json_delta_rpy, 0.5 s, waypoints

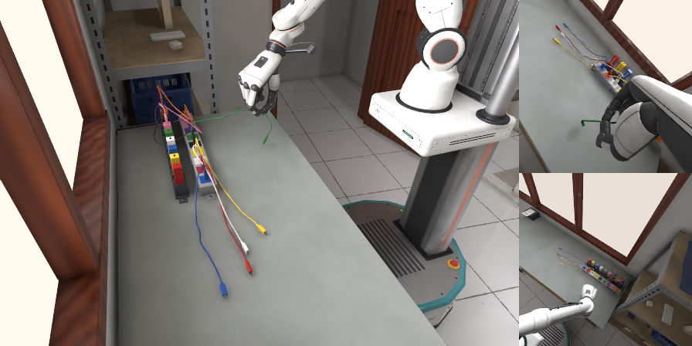R 557 -152 112, 0 2 -100, 91 42 0, 0, tips 25 56 154, 27 72 156, 10 64 89, -14 61 80, -31 59 72. Base. Camera 882 820 651, -25 -76 -61, -95 31 0

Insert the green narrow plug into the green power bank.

{"arm": {"position": {"x": 18.9, "y": -90.2, "z": -54.6}, "rotation": {"roll": 14.1, "pitch": 5.3, "yaw": 0.7}, "thumb": {"thumb_x": 0.8, "thumb_y": 10.3, "thumb_z": -5.3}, "index": {"index_x": 1.8, "index_y": -10.4, "index_z": -6.1}, "middle": {"middle_x": 0.0, "middle_y": 0.1, "middle_z": 0.1}, "ring": {"ring_x": -0.2, "ring_y": 0.4, "ring_z": -0.3}, "little": {"little_x": 0.6, "little_y": -0.1, "little_z": 0.0}}}
